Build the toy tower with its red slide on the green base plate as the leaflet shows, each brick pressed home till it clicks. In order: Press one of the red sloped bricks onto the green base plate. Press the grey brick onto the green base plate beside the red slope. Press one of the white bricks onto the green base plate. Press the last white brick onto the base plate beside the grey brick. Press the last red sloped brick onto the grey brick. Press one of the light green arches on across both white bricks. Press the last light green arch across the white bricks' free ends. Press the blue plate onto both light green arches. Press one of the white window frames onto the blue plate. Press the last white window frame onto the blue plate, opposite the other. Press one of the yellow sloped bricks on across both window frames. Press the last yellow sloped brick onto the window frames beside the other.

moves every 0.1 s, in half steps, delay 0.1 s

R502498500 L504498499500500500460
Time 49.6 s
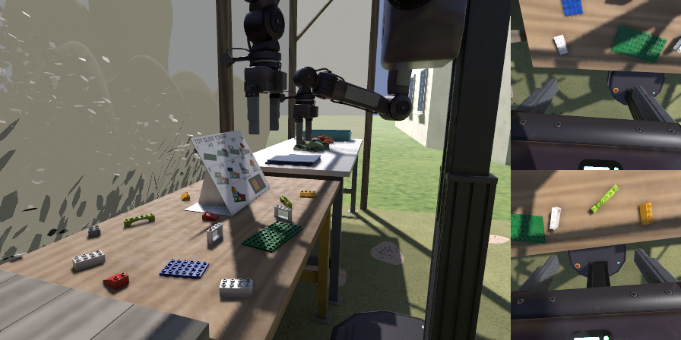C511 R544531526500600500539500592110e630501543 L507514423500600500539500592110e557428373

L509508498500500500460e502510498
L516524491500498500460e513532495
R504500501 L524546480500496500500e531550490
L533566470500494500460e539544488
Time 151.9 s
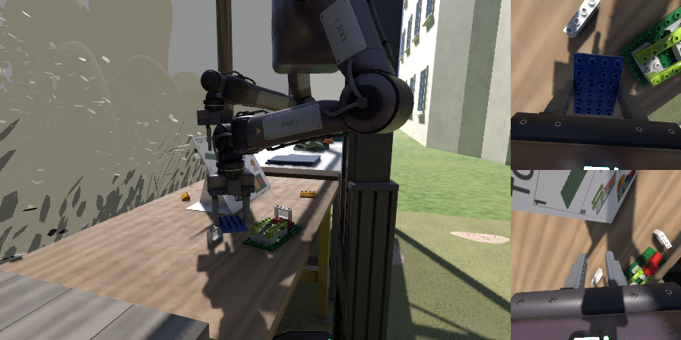C511 R469535507500600500599500515026e544500544 L488573440499600500598501520063e549499376

L573502562500562500500
L564504554500560500500
L556506546500556498500
L543506537502546498500
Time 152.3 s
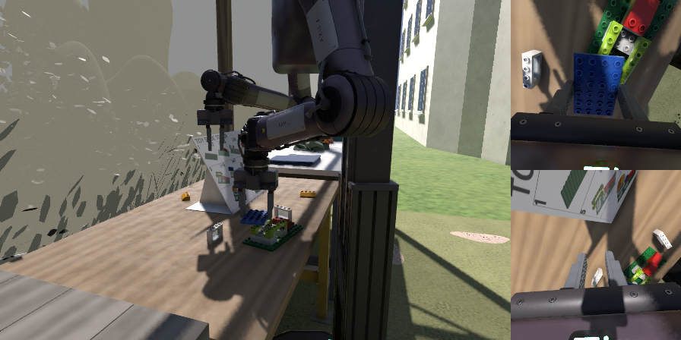C511 R469535507500600500599500515026e544500544 L503573453499600500596501472063e538500372

L529508526502534500500
L516508513500520500500
L505508503500510500500
L502504500
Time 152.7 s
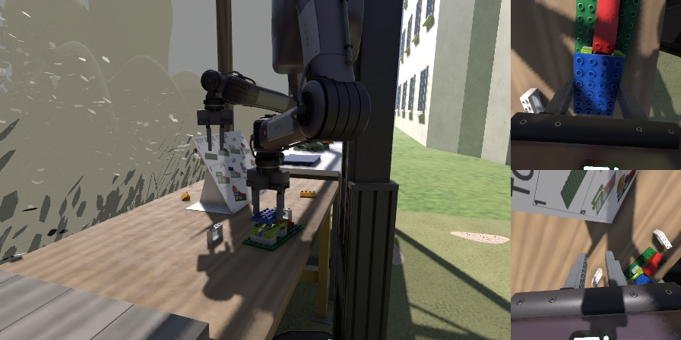C511 R469535507500600500599500515026e544500544 L510575459500600500585500447063e532502374

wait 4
L500500498
hold
L500500498
hold
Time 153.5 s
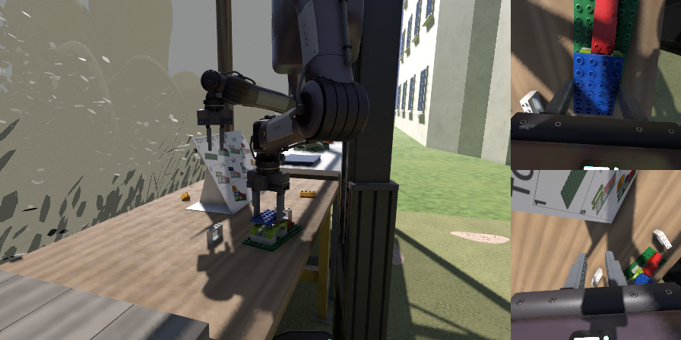C511 R469535507500600500599500515026e544500544 L510576459500600501584500446063e532502374

hold
L505502497
L505504495
L505504495
L505504497
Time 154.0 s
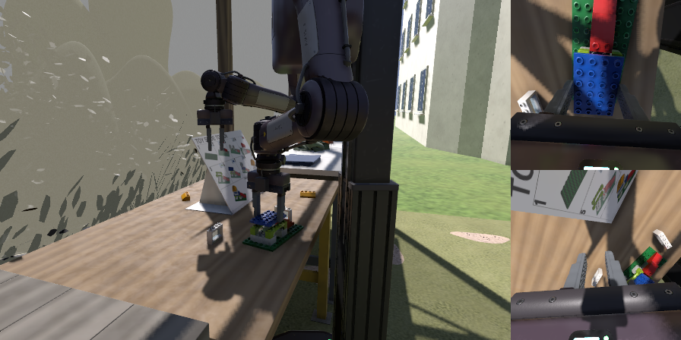C511 R469535507500600500599500515026e544500544 L510577458500600500584500446063e531502374

L504508499
L502508498
L500506500
hold
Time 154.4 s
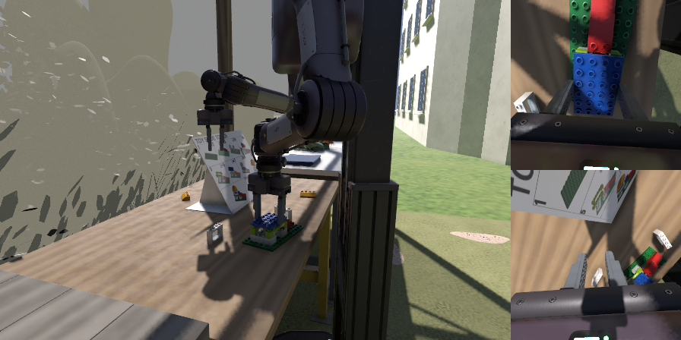C511 R469535507500600500599500515026e544500544 L511578458500600500584500446063e531502373

L502500500
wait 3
L502500498
L502502498
L502504500
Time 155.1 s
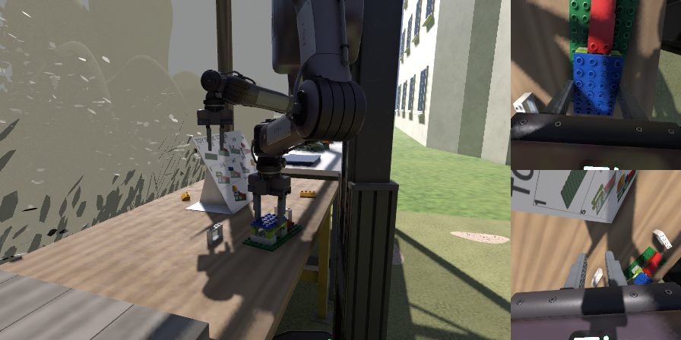C511 R469535507500600500599500515026e544500544 L511579458500600501584500446063e530502373

L502504500
L500504502
hold
L502504498
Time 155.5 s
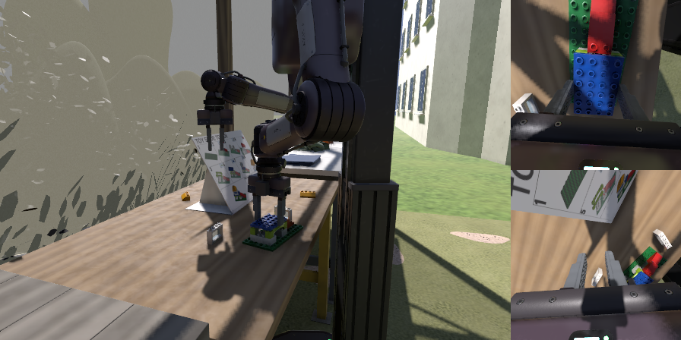C511 R469535507500600500599500515026e544500544 L511579458500600500584500446063e530502374

L505506495502502500500
L503510495
L503518496500500500500
L502524498
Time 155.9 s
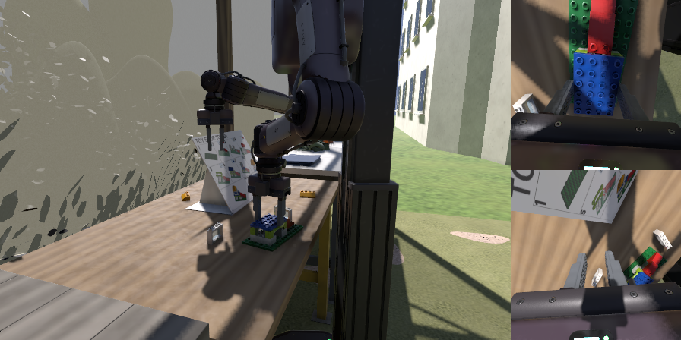C511 R469535507500600500599500515026e544500544 L511579458500600501584500446063e530502374

L500528498
L500526498
hold
hold
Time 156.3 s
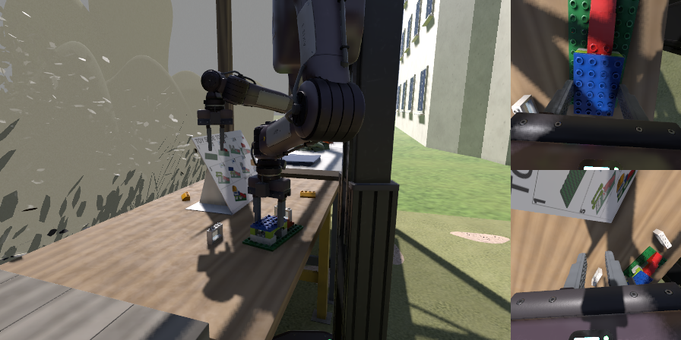C511 R469535507500600500599500515026e544500544 L511580458500600501584500446063e530502374

L503512496
L501504496500500502512
L501502496
hold
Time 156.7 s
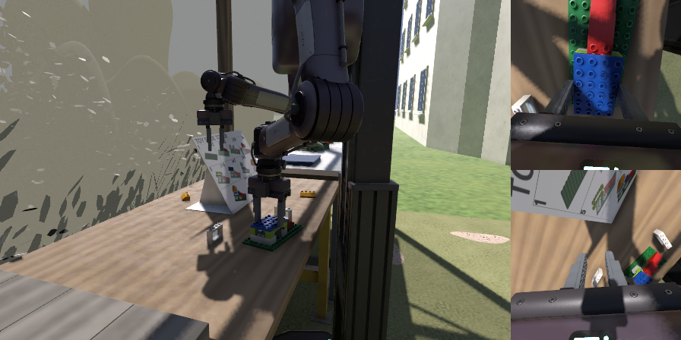C511 R469535507500600500599500515026e544500544 L511580458500600501584500446063e530502374

hold
hold
L502498500
R504500499500498500540 L502496500500498500500
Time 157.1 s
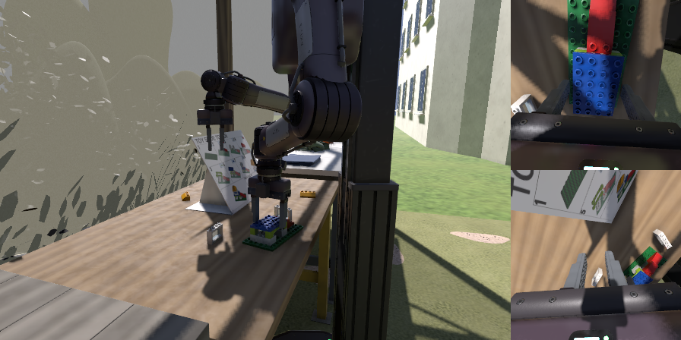C511 R469535507500600500599500515026e544500544 L511581458499600500584501446075e529502373

R511506498500486500540 L502484500500492500500
R521512498500472500540 L498468498500486500500
R534520495500456500540 L475456491500478500500
R544528493500442500540 L451452482500472500500
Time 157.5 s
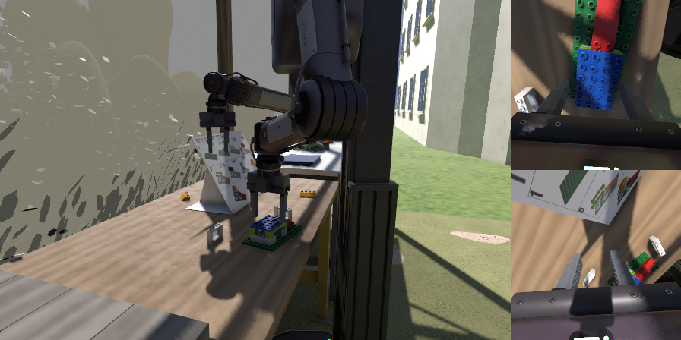C511 R472537507500600500596500530047e547499543 L510576458500600500588501453075e531501373

R555536493500436500531 L424458472500468500500
R561540492500436500500 L406466462500468500500
R563540492500436500500 L401472455500468500500
R562540494500436500500 L402474449498468500500
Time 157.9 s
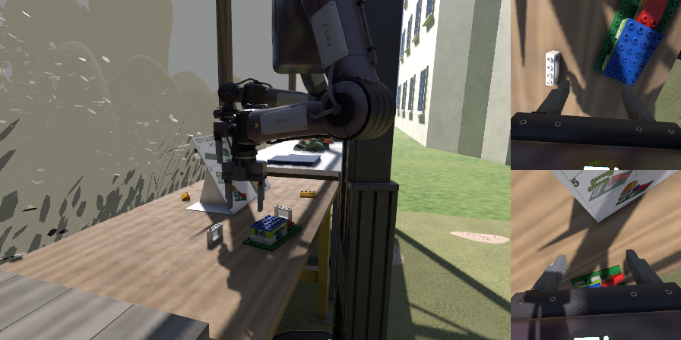C511 R484545505500600500571500571086e561496541 L492567451500600501597500475075e543502378

R562542494500436500500 L409474436498468502500
R563542492500436500500 L420476424500468502500
R563540492502436502500 L430478412500468502500
R563540492500436502500 L442478404500468502500
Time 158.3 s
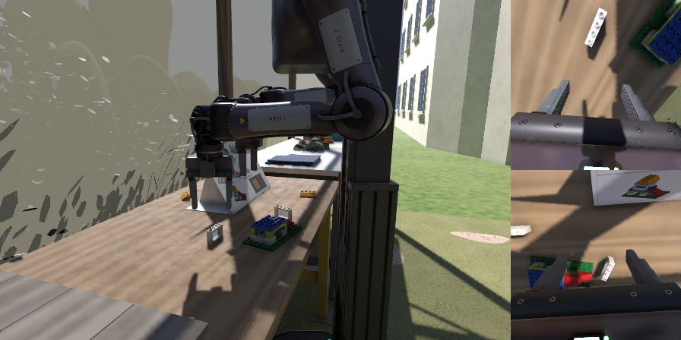C511 R499555504500600500522500598086e580486535 L471561434500600500600500503075e550503393

R563542492500436500500 L451480398500468502500
R563542492500438500500 L460482396498470500500
R560542494500436500500 L465482393498470500500
R558542494500436500500 L465482393498468502500
